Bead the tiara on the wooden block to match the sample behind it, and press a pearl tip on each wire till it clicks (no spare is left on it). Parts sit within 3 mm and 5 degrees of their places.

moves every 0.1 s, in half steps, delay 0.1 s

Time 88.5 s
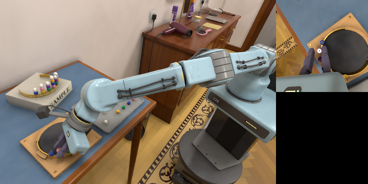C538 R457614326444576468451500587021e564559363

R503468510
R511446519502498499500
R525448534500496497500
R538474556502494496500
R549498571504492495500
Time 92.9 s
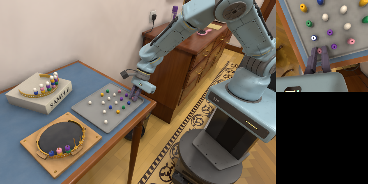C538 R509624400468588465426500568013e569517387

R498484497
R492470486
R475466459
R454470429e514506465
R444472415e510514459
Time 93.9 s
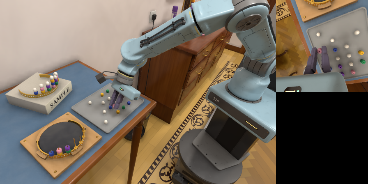C538 R488610367469589466426500568013e573522373

R443472413
R443474413
R445474414
R448474417
R452478426
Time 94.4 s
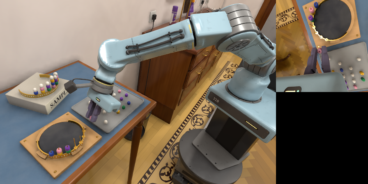C538 R473602344469589466426500568013e568536369

R456482435
R472494458
R488508479
R495508494
hold
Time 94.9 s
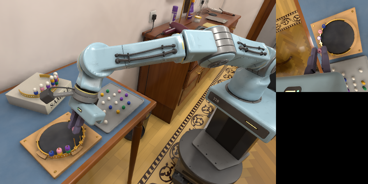C538 R467602334468588466426500568013e562547370

hold
hold
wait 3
R500510493
R499518486
R498518487
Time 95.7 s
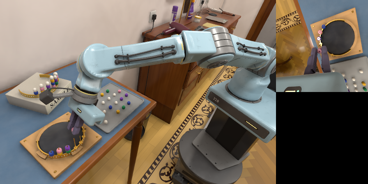C538 R467603333468588466426500568013e562549370

R500514493
R499514498
R499514498
R500522500
R500532500
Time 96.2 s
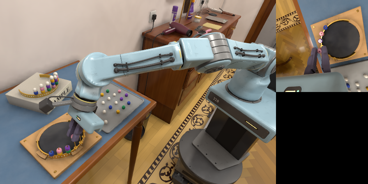C538 R466607332468588465426500568013e561552369

R500540500
R500540500
R502532499
R500522500
hold
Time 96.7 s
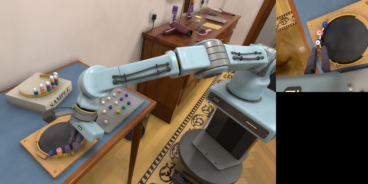C538 R466617332468588466426500568013e561556368

R500502500
hold
hold
R500500500500500500510
R500500500500500500507
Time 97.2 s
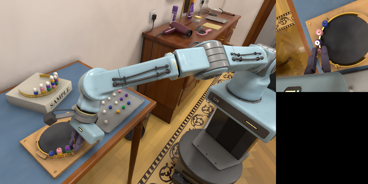C538 R466617332468588465426500568014e561556368

hold
hold
R500498500
R498492501
R499480506
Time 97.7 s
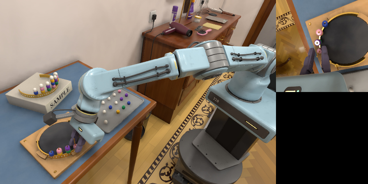C538 R466617332468588465426500568020e561556368

R503458518
R511442532500502500500
R521460554500504500500
R532490575500504500500
R537510589500504500500
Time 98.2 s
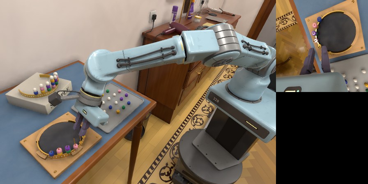C538 R471608344467588466428500569020e566540368

R538516594500506500500
R541520598502506499500
R541520601500506497500
R538518598499506498500
R540518597500504500500
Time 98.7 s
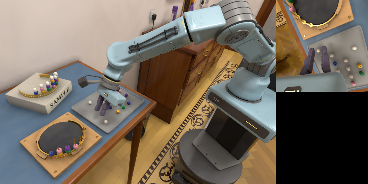C538 R481613370466588467432501573020e569527375

R537516586502504499500
R531514574502504499500
R521512554500504500500e496492515
R512506531
R505504514
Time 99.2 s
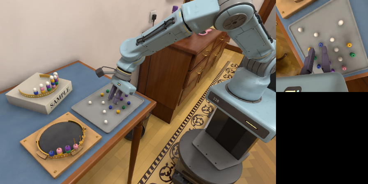C538 R489616387465588469434500575020e568522381

hold
hold
R500500500
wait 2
R495512494
R490524490
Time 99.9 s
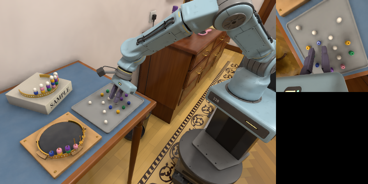C538 R489617387465588469434500575020e568523381

R488532487
R489528488
R493522490
R495514494
R498506497
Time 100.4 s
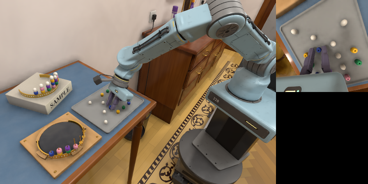C538 R486624384465588469434500575020e565528380

hold
hold
R500500500500500500489
hold
hold
hold
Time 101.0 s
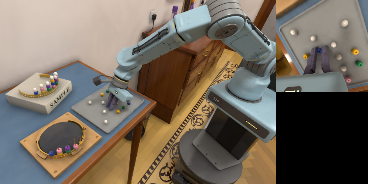C538 R486624384465588469434500575013e565528380

hold
R500500500500500500495
hold
hold
R499484496
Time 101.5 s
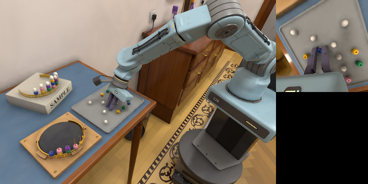C538 R486624384465588469434500575013e565528380

R495468486
R484460457
R471462425
R465462407
R464460405
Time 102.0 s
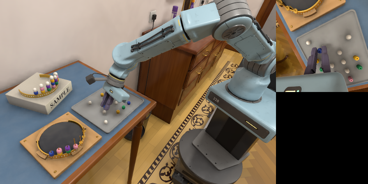C538 R480614370465588469434500575013e568528374

R464460405
R464462405
R464460405
R465462407500500500500
R469468416
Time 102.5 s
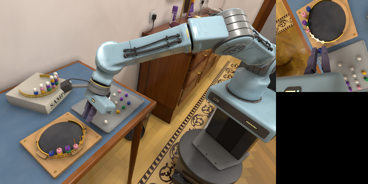C538 R471603345465589469434500575013e567538368

R473476431
R482492458
R492506481
R496508495
R500504500
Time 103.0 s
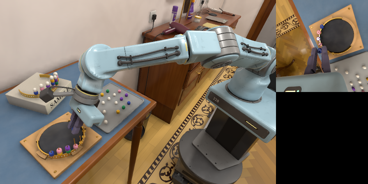C538 R467601334465588469434500575013e564546368

hold
hold
hold
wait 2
R499508491
R498518484
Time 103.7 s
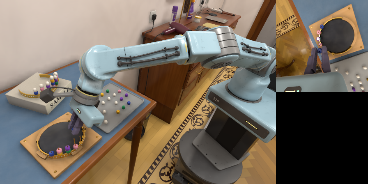C538 R467602334465588469434500575013e564547368

R498520487501500502500
R498514494
R500514500
R500518500
R500526500
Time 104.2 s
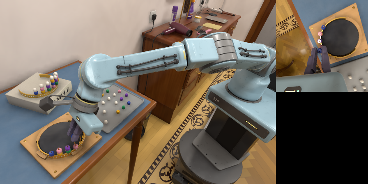C538 R466607332464588469434499575013e563550367

R500534500
R500534500
R500524500
R500512500
hold
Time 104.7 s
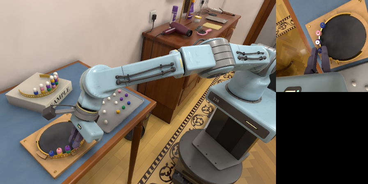C538 R466614332465588469434499575013e563553366

hold
R500500500500502500510
R500500500500500500507
R500500500500500500500
hold
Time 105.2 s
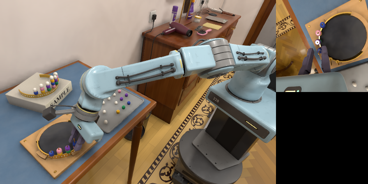C538 R466614332464588469434499575020e563553366

R500498500
R498492501
R499480506
R508464519
R521454532500502500500
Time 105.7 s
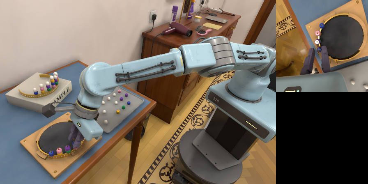C538 R467610334464588470434499575020e564549366

R532472548
R541500564500504500500
R548518577500506500500
R553518580500506500500
R555520586502506499500
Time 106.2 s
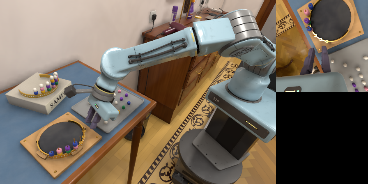C538 R478609351463588471437499578020e572531366

R555520586502506499500
R556522588
R553520588499504498500e509462526
R547518579499506498500e505472524
R541516564
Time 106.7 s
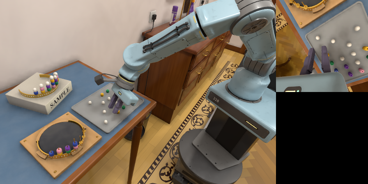C538 R493614374462588472441500581020e575519372

R530512545502502499500
R518506529
R508502511500502500500
hold
R500502500
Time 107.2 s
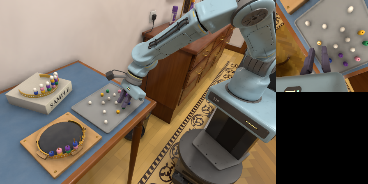C538 R497616381461588473442500582020e576517375

hold
R500500500
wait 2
R499502498
R495514496
R490526493
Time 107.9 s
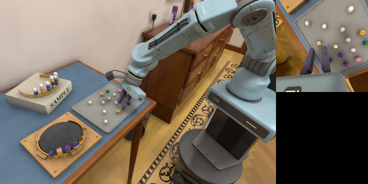C538 R497617381461588473442500582020e575518375

R486530491
R487528489500498500500
R491522491
R494514495500500500500
R498506497
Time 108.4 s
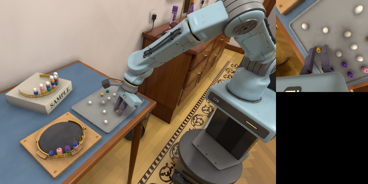C538 R494623379462588473442500581020e572524374

hold
R500500500
R500500500500500500489
hold
hold
hold
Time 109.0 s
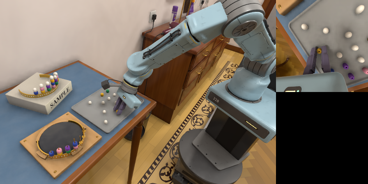C538 R494624379462588473442500581013e571524374

hold
R500500500500500500495
hold
hold
R498484497
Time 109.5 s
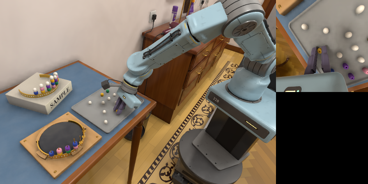C538 R494624379462588473442500581012e571524374

R495470489
R478462462
R461462435500500500504
R452462419
R449460416
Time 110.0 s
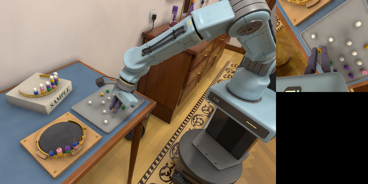C538 R488615368462588473442500581012e574524369

R448460414
R449462416
R450460413
R449462416
R456466425
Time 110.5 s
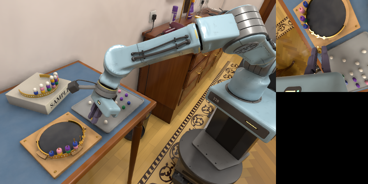C538 R474604345462588473442500581012e571536364

R462476441
R476492463
R490508483
R498508494
R500502500
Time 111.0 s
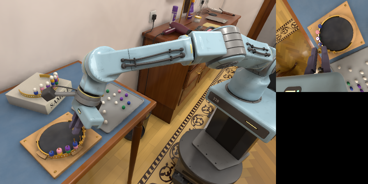C538 R467602334462588473442500582012e566545365

hold
hold
hold
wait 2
R498508494
R495514489
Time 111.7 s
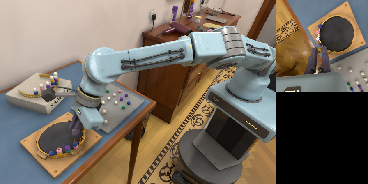C538 R467602334462588473442500582012e566545365

R495518489
R495514494
R498512497
R500514500
R502518499
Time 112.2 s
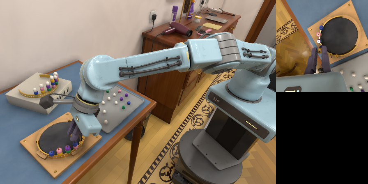C538 R466606332462588473442500582012e565549365

R502520499
R500520500
R500516500
hold
R500502500
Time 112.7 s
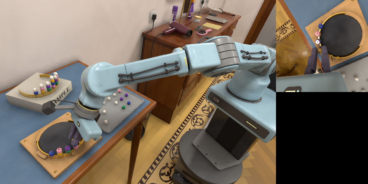C538 R467611332462588473442500581012e565551364

hold
hold
R500500500502500499510
R500500500502500499508
R500500500500500500500
hold
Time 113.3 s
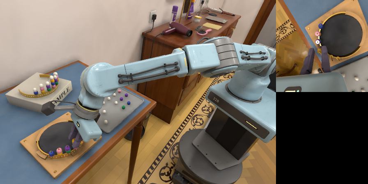C538 R466611332462589473442500582021e564551364

R500498500
R498492501
R499484508
R515482531500494500500
R532488555502488499500
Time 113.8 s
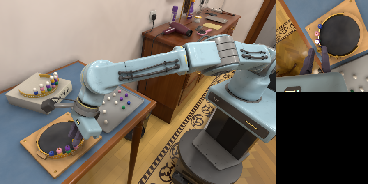C538 R467608335462589473441500580021e566547365

R546500575500484497500
R552512586500482497500
R555516591502480499500
R559516593503480498500
R558516594502480496500
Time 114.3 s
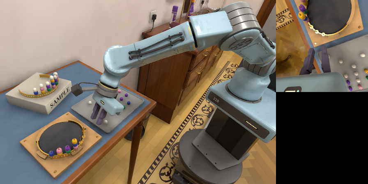C538 R482610358469589468428500569021e571528371

R557516592502480496500e502458538
R555516594503480498500e501464539
R555514594503480498500e498468541
R548512581502482499500
R539512568502486499500
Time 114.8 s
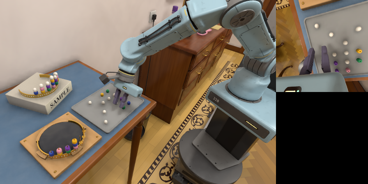C538 R497614382476590465417500555021e571518382

R526508543502490499500
R515506524
R507502510
hold
hold
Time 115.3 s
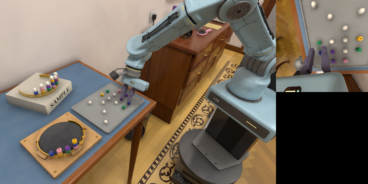C538 R501616388478591464414500551021e570516385

hold
hold
R496514495499498498500
R493528490
R492534489
R495530486
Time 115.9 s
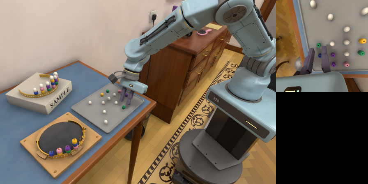C538 R500620387479591464414501551021e568520384

R497522490
R497514492
R498506497
hold
hold
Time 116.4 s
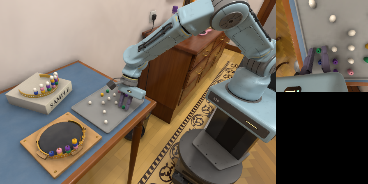C538 R499624385479591464414500551021e567523383

R500500500500500500488
hold
hold
hold
hold
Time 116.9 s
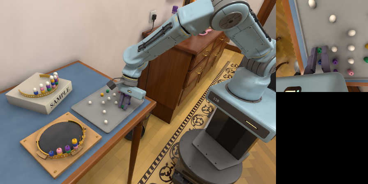C538 R499624385479591464414500551013e567523383

R500500500500500500494
hold
hold
R498484497
R492468486
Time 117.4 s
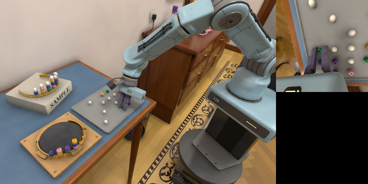C538 R499623385479591464414501551013e567522383

R475464459
R455466431
R444468415
R443466413
R443468413
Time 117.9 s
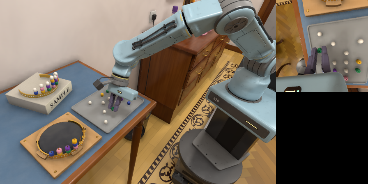C538 R487613367479591464414501551013e568525377

R443466410
R447468415
R447470420
R452474426
R457480437
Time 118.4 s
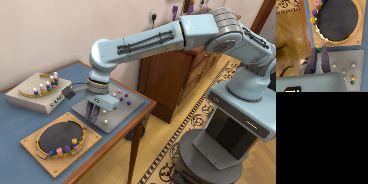C538 R473605345479591464414501551013e562540374

R471490457
R486506478
R496508491
R498504497
hold
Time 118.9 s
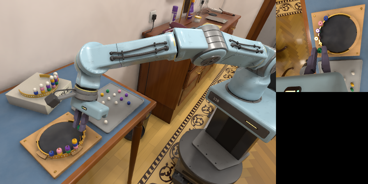C538 R469605339479591464414500551013e559548375

hold
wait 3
R501510492
R502518486
R502520489
R501516494500500503500
